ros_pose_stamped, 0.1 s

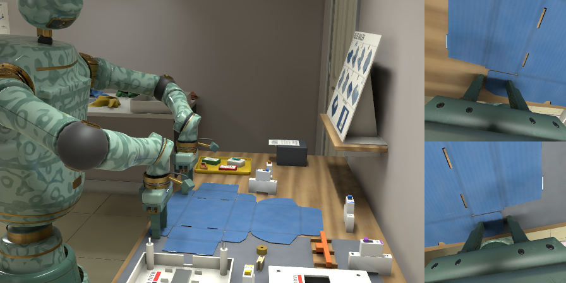R 419 -123 14, 1 6 -100, -6 -100 -6, 50. L 439 177 14, 0 -6 -100, -6 -100 6, 50. Base. Camera 679 -1213 533, -11 96 -25, 99 12 1
right_pose: {position: {x: 0.4192, y: -0.1231, z: 0.0141}, orientation: {x: -0.999, y: 0.029, z: -0.002, w: 0.030}}
right_gripper: {position: 0.0502}
left_pose: {position: {x: 0.4393, y: 0.1769, z: 0.0142}, orientation: {x: 0.999, y: -0.030, z: 0.003, w: 0.031}}
left_gripper: {position: 0.0501}
base: {forward: 0.0000, left: 0.0000, turn_left: 0.000}

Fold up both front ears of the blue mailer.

right_pose: {position: {x: 0.4187, y: -0.1227, z: 0.0098}, orientation: {x: -0.999, y: 0.029, z: 0.000, w: 0.034}}
left_pose: {position: {x: 0.4389, y: 0.1767, z: 0.0096}, orientation: {x: 0.999, y: -0.029, z: 0.002, w: 0.036}}
base: {forward: 0.0000, left: 0.0001, turn_left: 0.000}
